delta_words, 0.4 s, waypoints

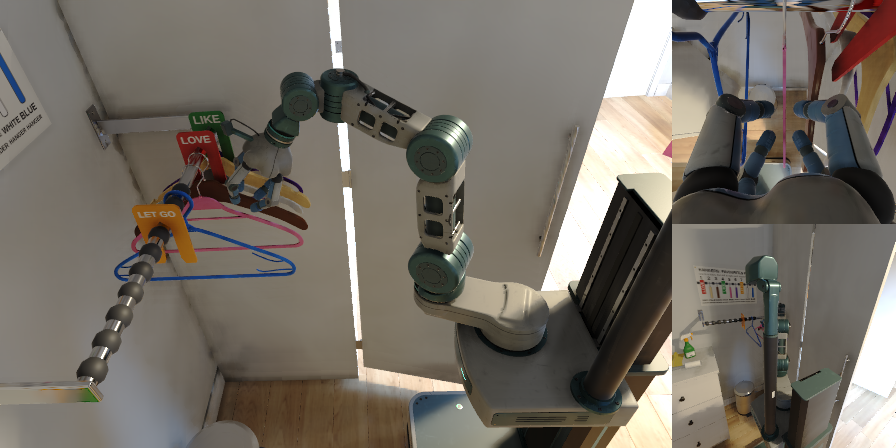R -237 558 792, -54 84 1, 61 39 69, 43, tips 0 -31 157, 31 0 158, 0 31 158, -31 0 157. Base. Camera 1767, -5 64 77, 100 8 0

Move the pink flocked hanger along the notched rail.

R left 16 down 24 close 11t500505500i494500500m500493500r506500500 B500500500
